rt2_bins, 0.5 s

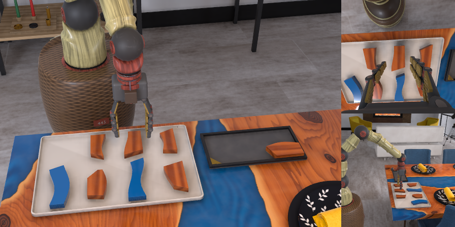R 562 18 856, 0 0 -100, 25 97 0, 76. Base. Camera 1505 -245 1678, -73 30 -62, 37 93 1

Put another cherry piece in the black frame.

0 128 129 118 128 128 128 128 128 128 128
